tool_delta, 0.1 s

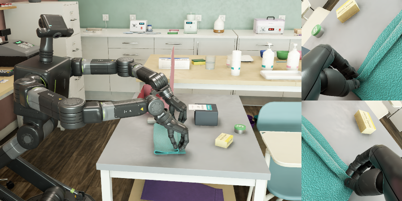R 105 626 1242, 0 100 0, 97 0 26, 1, tips 15 42 124, 21 60 125, 4 57 126, -13 53 122, -28 55 110. L 123 625 1471, 0 100 0, -90 0 43, 0, tips 14 -38 125, 19 -54 127, 4 -52 125, -12 -48 122, -28 -50 109. Base. Camera 651, 0 32 95, 100 1 0

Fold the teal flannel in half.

R498503497500500500527t500481500i500512500m500513500r500518500l499517500 L498497497500500500526t501515499i502483499m499482500r499479501l500477501 B500500500
